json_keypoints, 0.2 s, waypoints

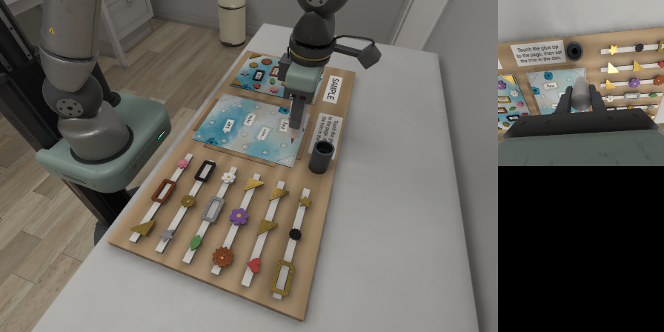R 547 63 160, 0 0 -100, 0 -100 0, 31. Camera 592 -349 503, -21 59 -78, 94 34 1
{"arm": {"points": [546.9, 63.1, 279.5, 547.0, 88.7, 159.6, 547.0, 37.6, 159.5]}}

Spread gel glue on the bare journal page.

{"arm": {"points": [568.3, 66.5, 290.9, 568.3, 88.6, 170.8, 568.3, 44.4, 170.9]}}
